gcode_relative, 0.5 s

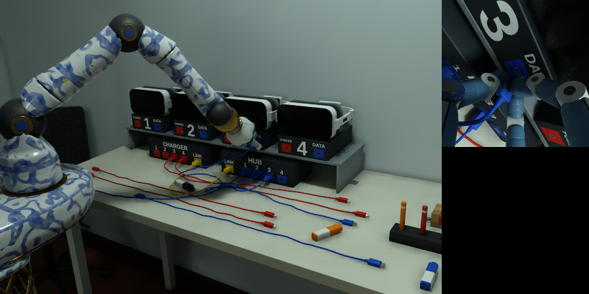R 667 -283 134, 80 7 -59, 37 -83 41, 8, tips 0 -15 146, 3 2 140, -15 9 146. Base. Camera -525 -1036 612, 76 56 -33, 58 -81 -6

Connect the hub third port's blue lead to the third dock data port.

G91 G1 X0.3 Y4.0 Z-2.7 A0.0 B0.2 C-6.4 S0.0
M100 (thumb) 0.0 1.9 -1.5
M100 (index) -2.3 -1.2 -1.8
M100 (middle) 3.3 -2.7 -3.3
